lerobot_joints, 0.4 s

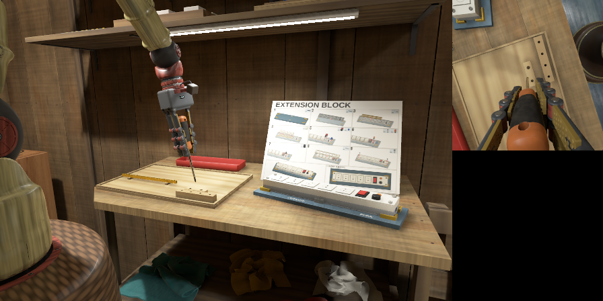R joints -20 8 25 97 -14 49 -61, 555 141 945, 9 -16 -98, -100 -2 -9, 27. Torso joints 140. Base. Camera -48 -530 1130, 74 64 -21, 65 -76 -2
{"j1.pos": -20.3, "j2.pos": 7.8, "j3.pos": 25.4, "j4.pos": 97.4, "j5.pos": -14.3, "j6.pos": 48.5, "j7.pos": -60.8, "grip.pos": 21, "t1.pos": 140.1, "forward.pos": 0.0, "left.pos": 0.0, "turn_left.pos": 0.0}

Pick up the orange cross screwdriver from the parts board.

{"j1.pos": -15.1, "j2.pos": 8.6, "j3.pos": 25.9, "j4.pos": 94.3, "j5.pos": -11.4, "j6.pos": 49.2, "j7.pos": -20.6, "grip.pos": 0, "t1.pos": 140.1, "forward.pos": 0.0, "left.pos": 0.0, "turn_left.pos": 0.0}
